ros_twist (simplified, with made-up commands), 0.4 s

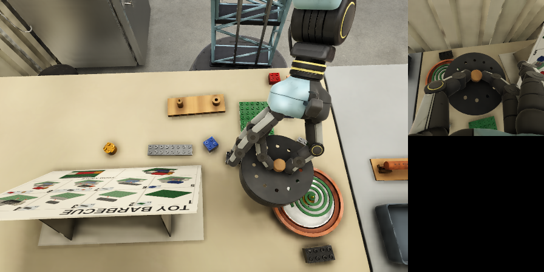R 710 41 164, 75 -12 -65, -14 -99 3, 18, tips 0 -21 175, 30 97 176, 0 20 177, -30 95 176. Camera 871 -89 666, -38 -7 -92, -9 100 -4

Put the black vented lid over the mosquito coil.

twist: {linear: {x: 0.018, y: 0.040, z: -0.003}, angular: {x: -0.02, y: 0.01, z: 0.02}}
gripper: {position: 0.003}
thumb: {thumb_x: 0.000, thumb_y: 0.000, thumb_z: 0.000}
index: {index_x: 0.000, index_y: 0.000, index_z: 0.000}
middle: {middle_x: 0.000, middle_y: 0.000, middle_z: 0.000}
ring: {ring_x: 0.000, ring_y: 0.000, ring_z: 0.000}
